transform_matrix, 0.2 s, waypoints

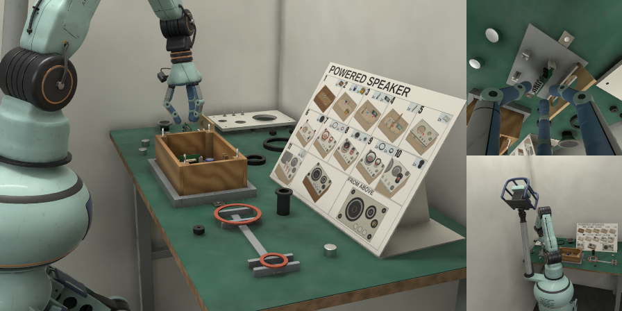R 351 230 78, 7 -17 -98, 100 1 7, 28, tips 0 -32 147, 15 9 147, -15 9 147. Base. Camera -62 -1243 481, 33 89 -32, 94 -34 0
matrix: 0.006 0.998 0.068 0.351 0.986 0.005 -0.168 0.230 -0.168 0.068 -0.983 0.078; gripper: 0.028; thumb: 0.000 -0.032 0.147; index: 0.015 0.009 0.147; middle: -0.015 0.009 0.147
base: 0.000 0.000 0.000

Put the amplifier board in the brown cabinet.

matrix: 0.006 0.998 0.068 0.351 0.985 0.006 -0.174 0.230 -0.174 0.068 -0.982 0.057
